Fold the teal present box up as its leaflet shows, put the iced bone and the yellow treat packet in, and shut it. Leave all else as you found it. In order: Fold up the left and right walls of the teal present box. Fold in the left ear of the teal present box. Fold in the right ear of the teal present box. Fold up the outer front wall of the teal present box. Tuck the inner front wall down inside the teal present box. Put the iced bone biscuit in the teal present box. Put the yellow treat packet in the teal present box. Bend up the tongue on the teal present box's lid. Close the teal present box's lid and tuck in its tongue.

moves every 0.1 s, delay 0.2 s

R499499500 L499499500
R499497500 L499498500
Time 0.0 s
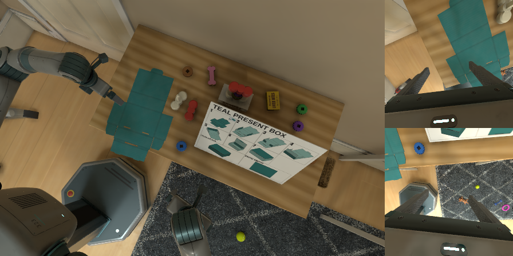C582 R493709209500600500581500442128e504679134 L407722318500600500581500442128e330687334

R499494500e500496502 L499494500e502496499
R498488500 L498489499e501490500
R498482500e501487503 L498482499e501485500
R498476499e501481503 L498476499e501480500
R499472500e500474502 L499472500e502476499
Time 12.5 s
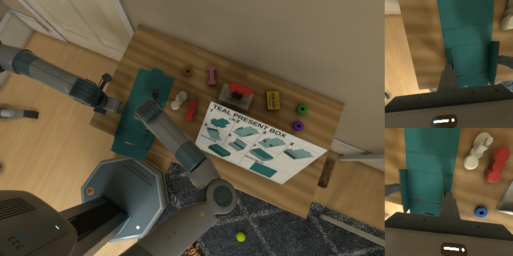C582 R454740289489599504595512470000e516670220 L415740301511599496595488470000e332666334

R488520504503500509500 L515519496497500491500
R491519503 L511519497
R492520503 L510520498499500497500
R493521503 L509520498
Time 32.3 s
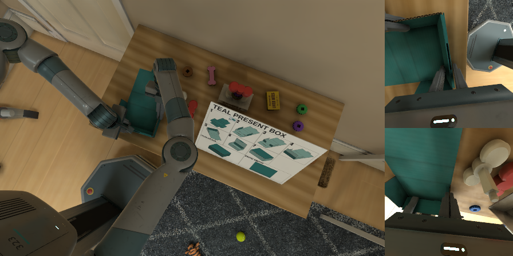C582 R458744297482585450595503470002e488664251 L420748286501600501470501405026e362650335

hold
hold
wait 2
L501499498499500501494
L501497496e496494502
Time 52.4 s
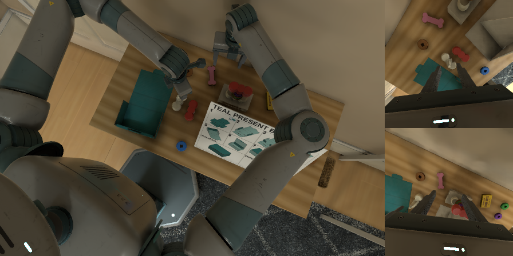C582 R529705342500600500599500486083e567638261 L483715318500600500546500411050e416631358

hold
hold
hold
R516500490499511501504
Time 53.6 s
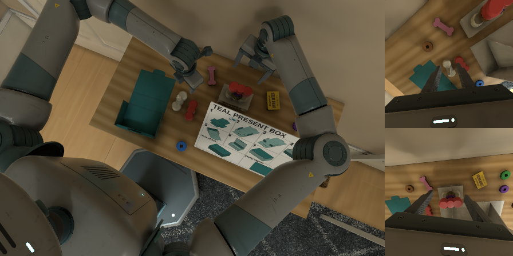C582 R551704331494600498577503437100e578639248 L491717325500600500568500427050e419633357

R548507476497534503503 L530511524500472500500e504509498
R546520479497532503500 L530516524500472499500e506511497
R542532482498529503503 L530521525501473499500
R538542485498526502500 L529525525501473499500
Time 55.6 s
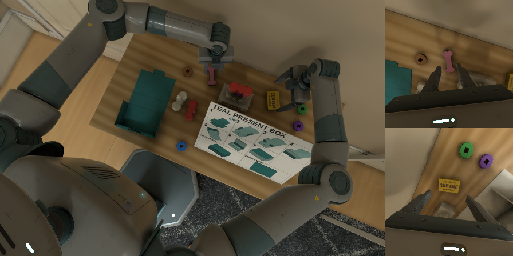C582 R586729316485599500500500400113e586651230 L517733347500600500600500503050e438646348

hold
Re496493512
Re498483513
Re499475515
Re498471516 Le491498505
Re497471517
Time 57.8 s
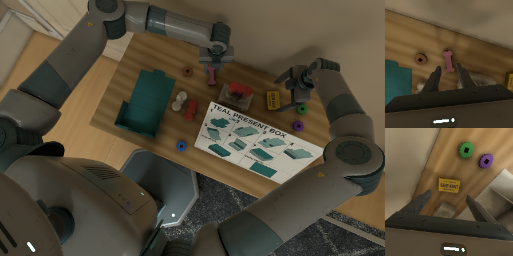C582 R586729316485599500500500400113e583620242 L517733347500600500600500503050e438645349

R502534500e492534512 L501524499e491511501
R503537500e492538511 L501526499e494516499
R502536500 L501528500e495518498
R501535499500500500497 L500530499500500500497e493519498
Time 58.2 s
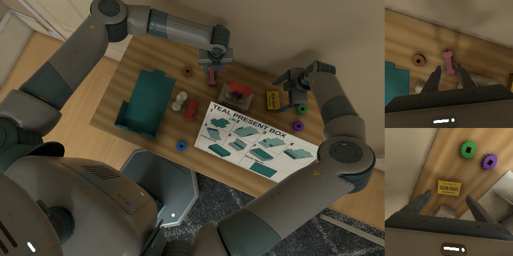C582 R586736317484599499501500400113e583626242 L517738347500600500600500503050e439647348

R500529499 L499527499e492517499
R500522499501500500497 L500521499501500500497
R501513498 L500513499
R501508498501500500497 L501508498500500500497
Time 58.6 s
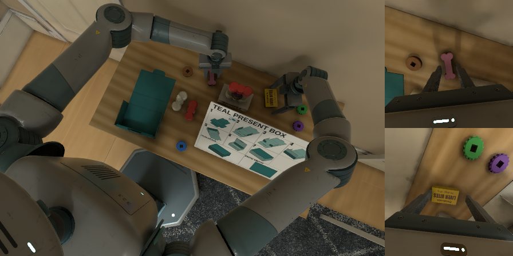C582 R586747317484599499501499400107e581637244 L517747347500600500600500503043e440652346

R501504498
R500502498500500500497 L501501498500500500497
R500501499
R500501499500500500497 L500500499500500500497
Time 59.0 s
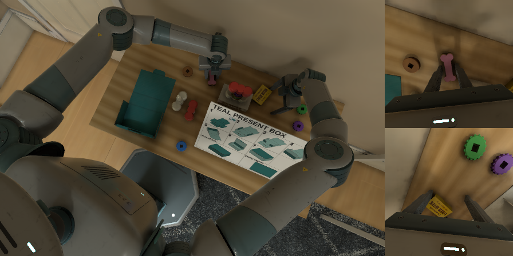C582 R587749317484599500501500400101e581639244 L517750347500600500600500503037e440655345

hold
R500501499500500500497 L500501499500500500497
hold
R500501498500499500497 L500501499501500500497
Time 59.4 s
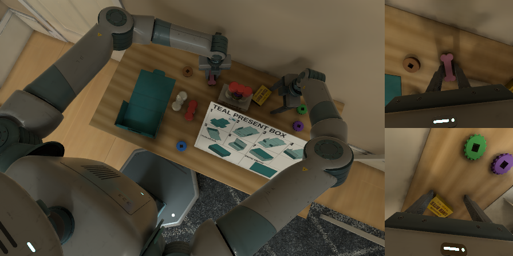C582 R587750317484599500501500400099e581639244 L517750347500600500600500503035e440655345

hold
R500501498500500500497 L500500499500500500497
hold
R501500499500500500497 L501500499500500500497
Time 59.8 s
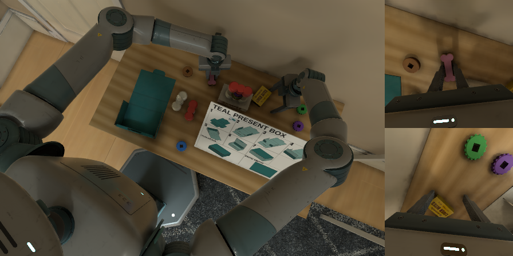C582 R587750317484599500502500400093e581639244 L517750347500600500600500503029e440655345

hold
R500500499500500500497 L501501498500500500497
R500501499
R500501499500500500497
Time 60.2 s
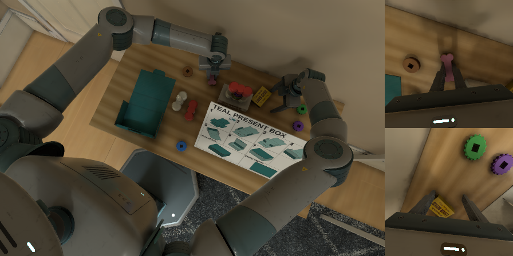C582 R587750317484599500502500400084e581639244 L517750347500600500600500503021e440655345

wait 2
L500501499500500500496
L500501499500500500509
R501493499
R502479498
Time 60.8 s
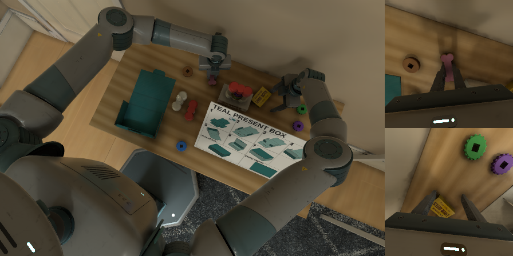C582 R587750317484599500502500400081e581639244 L517750347500600500600500503021e440655345

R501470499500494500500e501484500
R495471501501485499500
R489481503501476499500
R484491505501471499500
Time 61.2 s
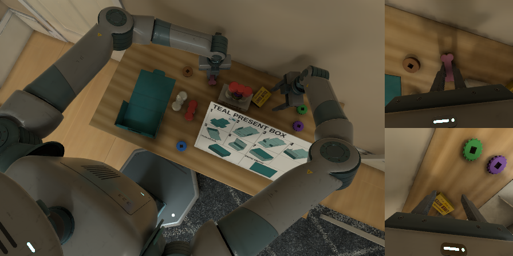C582 R587743317485599499505500400081e582636243 L517750347500600500600500503021e440655345

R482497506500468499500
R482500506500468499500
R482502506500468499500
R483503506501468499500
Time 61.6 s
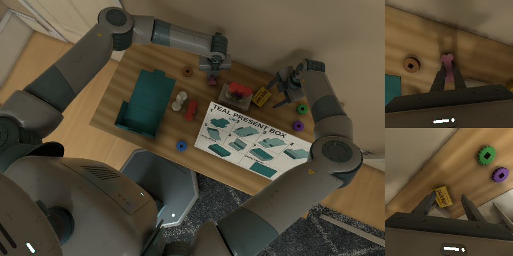C582 R582739319487599495537501407081e582634244 L517750347500600500600500503021e440655345

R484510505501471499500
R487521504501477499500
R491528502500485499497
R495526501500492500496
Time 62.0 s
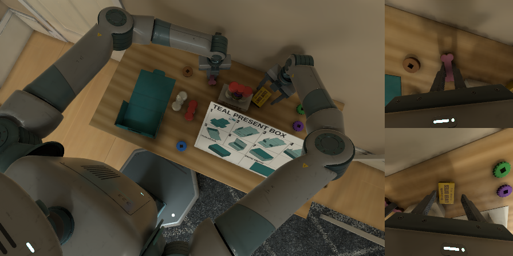C582 R577740321490599492564500423081e579635248 L517750347500600500600500503021e440655345

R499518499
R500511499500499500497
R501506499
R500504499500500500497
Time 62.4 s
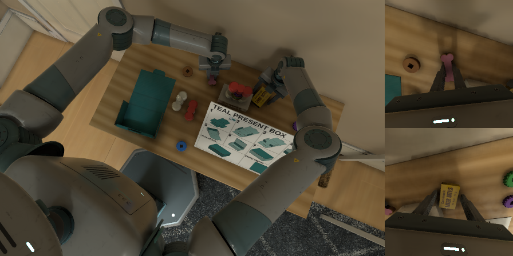C582 R574748322491599491574500433077e576641251 L517750347500600500600500503021e440655345

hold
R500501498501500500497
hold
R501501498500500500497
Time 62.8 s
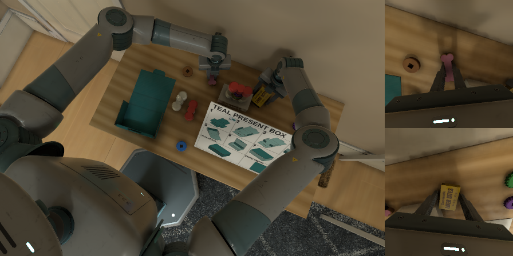C582 R574750322491599491574500433068e575642251 L517750347500600500600500503021e440655345

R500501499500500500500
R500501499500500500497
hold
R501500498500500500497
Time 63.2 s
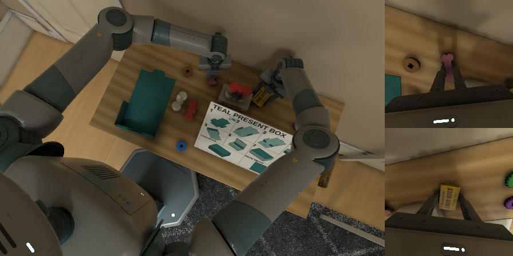C582 R574750322492599491574500433062e575642251 L517750347500600500600500503021e440655345

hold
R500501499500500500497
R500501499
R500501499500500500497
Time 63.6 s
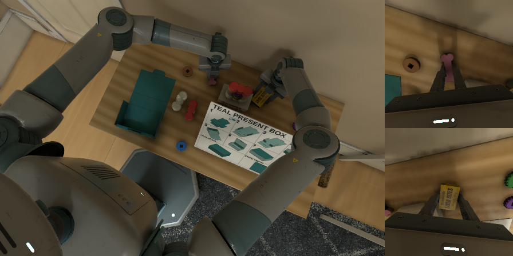C582 R574750322492599491574500433056e575642251 L517750347500600500600500503021e440655345

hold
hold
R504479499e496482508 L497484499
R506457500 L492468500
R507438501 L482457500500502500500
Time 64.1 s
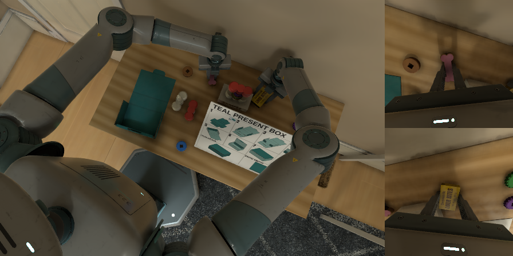C582 R574750322492599491574500433054e575642251 L517750347500600500600500503021e440655345

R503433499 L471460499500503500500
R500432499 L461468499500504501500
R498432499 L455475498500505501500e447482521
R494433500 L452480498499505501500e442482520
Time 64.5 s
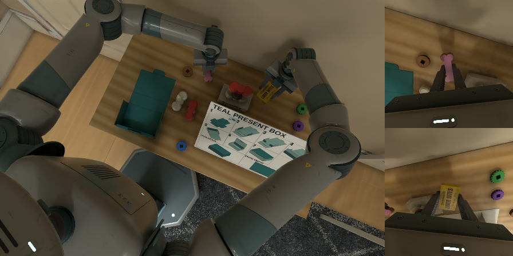C582 R576733322492599491574500433054e579630249 L512739348500600501600500501021e434648350

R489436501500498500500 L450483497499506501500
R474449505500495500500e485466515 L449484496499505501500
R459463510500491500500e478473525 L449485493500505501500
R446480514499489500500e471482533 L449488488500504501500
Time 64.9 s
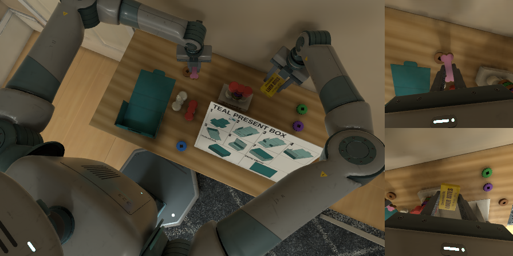C582 R573708323492599491575500434054e581616245 L495730348500600500600500495021e419642356

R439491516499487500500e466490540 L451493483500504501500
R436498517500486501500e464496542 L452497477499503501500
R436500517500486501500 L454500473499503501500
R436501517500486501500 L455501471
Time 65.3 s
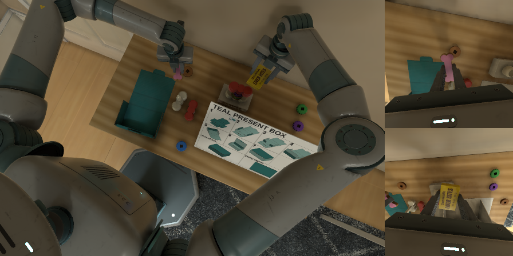C582 R556701328494599490583499444054e576609250 L478727344500600501599500490021e403638359

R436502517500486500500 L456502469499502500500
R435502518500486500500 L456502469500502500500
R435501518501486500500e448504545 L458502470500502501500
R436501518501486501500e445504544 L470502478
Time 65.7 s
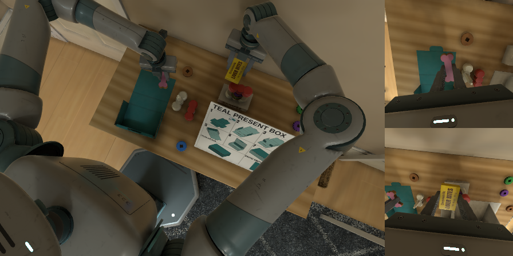C582 R535701335495599489591500458054e567608260 L463727335500600500599500487021e390638360

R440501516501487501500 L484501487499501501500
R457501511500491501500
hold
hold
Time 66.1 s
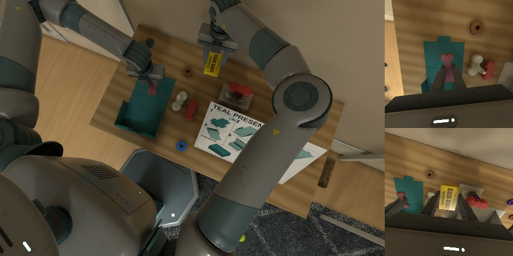C582 R513701341497599488596500473054e555608271 L453727329500600500599500486021e382639359

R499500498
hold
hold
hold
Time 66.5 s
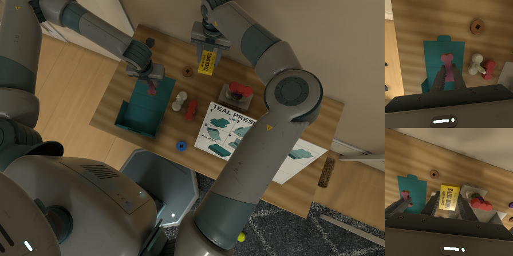C582 R510701342496599488597500475054e551609274 L453727329500600500599500486021e382639359

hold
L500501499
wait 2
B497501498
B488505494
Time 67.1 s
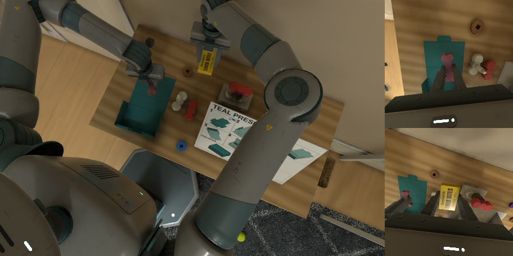C582 R510701343496599488597500475054e551609274 L453727329500600500599500486021e381639359

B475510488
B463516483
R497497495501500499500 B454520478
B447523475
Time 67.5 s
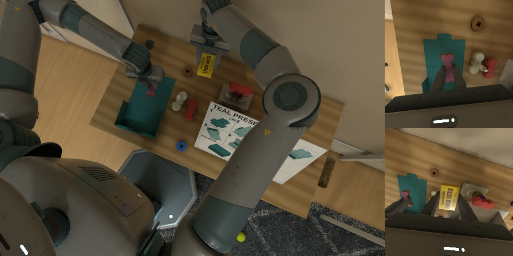C582 R509702339496599488596501473054e548609269 L451728326499600499599501484021e379639357

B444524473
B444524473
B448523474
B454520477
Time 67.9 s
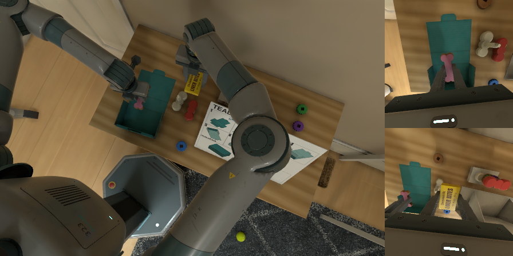C582 R496701320496599489594500466054e532608248 L439727312500600500597500477021e370639348

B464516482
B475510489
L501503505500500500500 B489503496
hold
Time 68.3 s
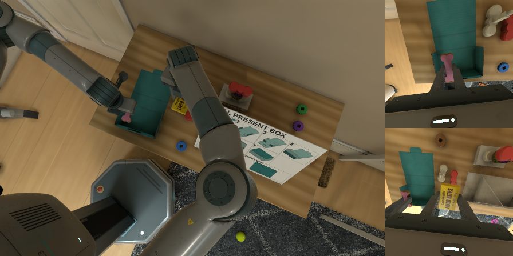C582 R486701302495599489592500460054e515609230 L428727298500600500595500470021e362639341

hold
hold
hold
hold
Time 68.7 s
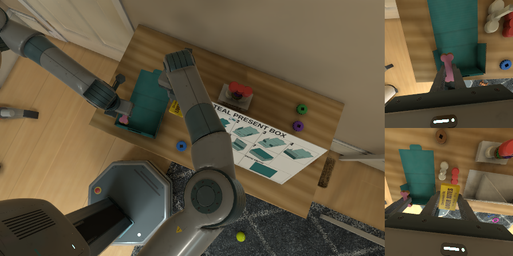C582 R485702302495599489591500459054e511611230 L426728299500600500595500469021e359640339

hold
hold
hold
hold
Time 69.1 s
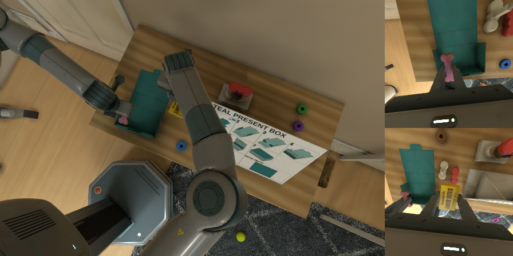C582 R484701301495599489591500459054e512610229 L426727297500600501595500469021e359639339

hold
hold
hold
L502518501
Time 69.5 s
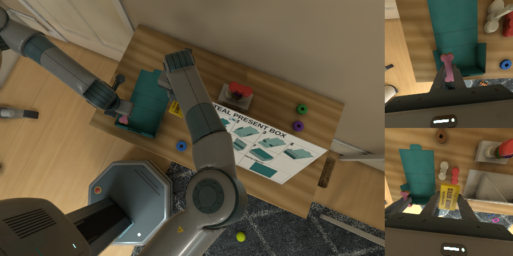C582 R484701301495599489591500459054e511610229 L426727298500600500595500469021e359639339

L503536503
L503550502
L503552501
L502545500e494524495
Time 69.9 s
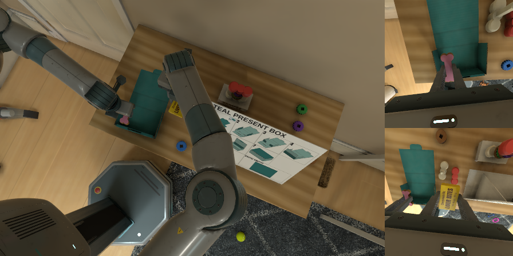C582 R484701301495599489591500459054e511610229 L426731298500600500595500469021e359642339

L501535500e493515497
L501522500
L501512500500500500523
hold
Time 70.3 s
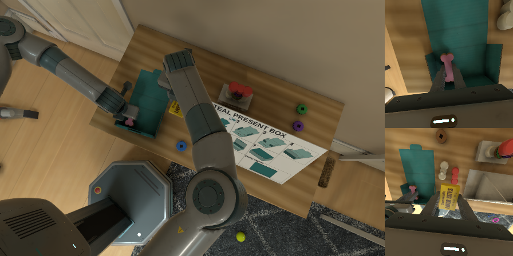C582 R484701301495599489591500459054e511610229 L427747298500600500595500469021e360651337

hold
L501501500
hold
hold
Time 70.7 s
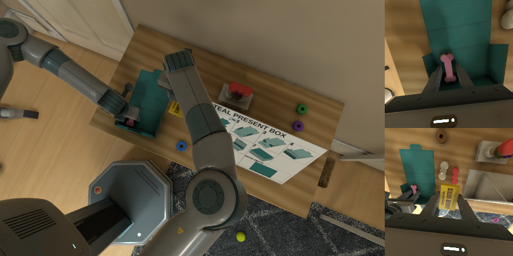C582 R484701301495599489591500459054e511610229 L426749298500600500595500469044e361652337

hold
hold
L503501501
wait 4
L501478501
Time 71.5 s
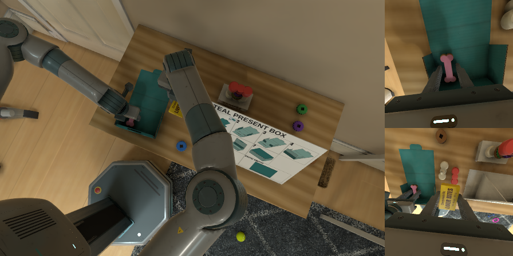C582 R484701301495599489591500459054e511610229 L427749298500600500595500469044e361652337

L501456502500501500497
L498444512500507500500
R499502499 L494449522500516500497
R486508497500499500500 L489465537500526501500
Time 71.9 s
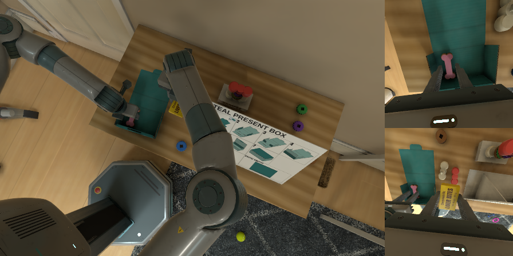C582 R484701301495599489591500459054e511610229 L427743299500600500595500469041e360649338

R471514494500497500500 L486481547500534501497e460473502
R459519492500496500500 L484492554500539501500e459478500
R455521491500495500500 L483497557500541501497e460481499
R455521491500495500500 L483497557500541500500
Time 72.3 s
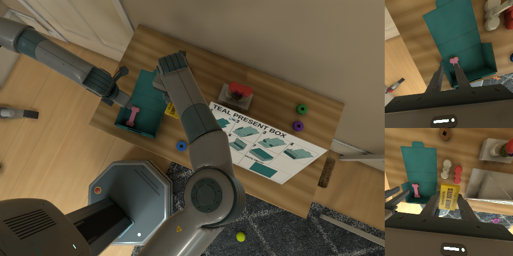C582 R478704300495599489592500461054e511610230 L423729311500600500581500442035e352638340

R455522490500496501500 L484498557500541500497
R457524491500496501500 L484497557500541500500
R458529491 L484498557501542500497
R463534492499497501500e473516521 L483498557501542500500
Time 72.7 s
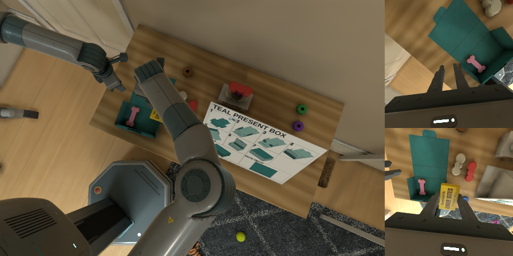C582 R465709298496599489594500465054e506612234 L418728328500600500551499414029e341633339

R467539493 L483498557501542501497
R471542493500498500500 L483497557501541501500
R473542494 L485498554501539500497
R483530495 L489498539501528500500
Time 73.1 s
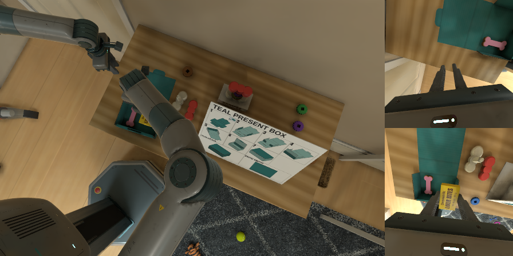C582 R450721295496599488595500468054e501617239 L411727349500600499500499400023e336630339

R491516498 L495499521501516500497
L499500507
L502500501501502500497
L502501500
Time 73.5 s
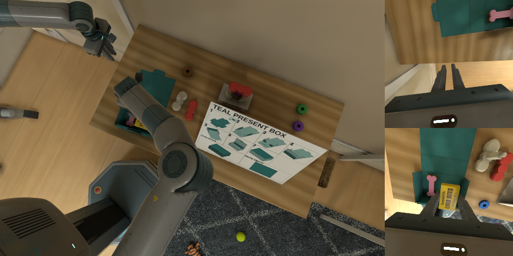C582 R444730294497599488595500469054e496624242 L408726361500600500470500405017e334630338

L502501500500500500497
hold
L501501500500500500497
hold
